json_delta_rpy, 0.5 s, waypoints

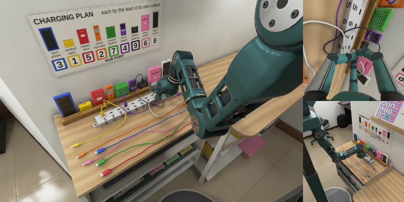R 523 -92 89, 70 10 -70, 71 -20 68, 3, tips 0 0 145, 13 7 152, -12 7 152. Base. Camera 10 283 592, 61 -42 -67, -55 -83 1

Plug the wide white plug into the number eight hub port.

{"arm": {"position": {"x": 30.2, "y": -6.8, "z": -18.2}, "rotation": {"roll": -9.5, "pitch": 7.9, "yaw": 5.7}, "grip": 0.14, "thumb": {"thumb_x": 0.0, "thumb_y": 9.9, "thumb_z": -6.9}, "index": {"index_x": -33.0, "index_y": -19.0, "index_z": -26.0}, "middle": {"middle_x": 32.0, "middle_y": -19.0, "middle_z": -26.0}}}
